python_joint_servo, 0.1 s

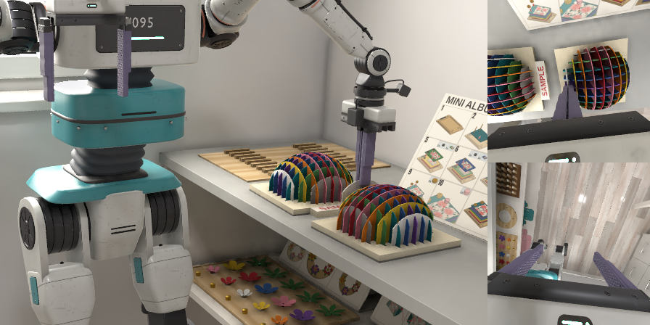R joints 116 52 -83 122 118 -103 74, 329 -200 325, 0 0 -100, 0 -100 0, 128. L joints 120 -12 132 109 -112 -50 9, 394 418 108, 1 0 -100, 100 -5 1, 1. Torso joints 388. Base. Camera 1662 -773 573, -80 55 -25, 56 83 4
right.servo_j([2.019, 0.916, -1.453, 2.135, 2.067, -1.806, 1.296])
right.gripper.move(0.128)
left.servo_j([2.090, -0.205, 2.313, 1.898, -1.959, -0.872, 0.163])
left.gripper.move(0.001)
torso.move(0.388)
base.move(0.000, 0.000, 0.000)

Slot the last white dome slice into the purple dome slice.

left.servo_j([2.086, -0.203, 2.316, 1.899, -1.952, -0.866, 0.158])
left.gripper.move(0.000)
